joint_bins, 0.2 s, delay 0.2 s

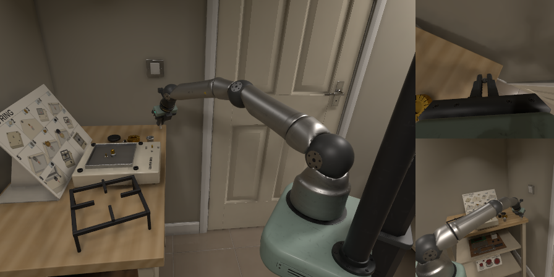R joints 33 77 46 41 119 -44 26, 833 -280 38, 50 -21 -84, -38 -93 0, 10. Torso joints 550. Base. Camera 25 686 582, 43 -78 -45, -87 -50 4

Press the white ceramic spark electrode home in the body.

131 112 129 153 126 131 137 1 128 128 128 128
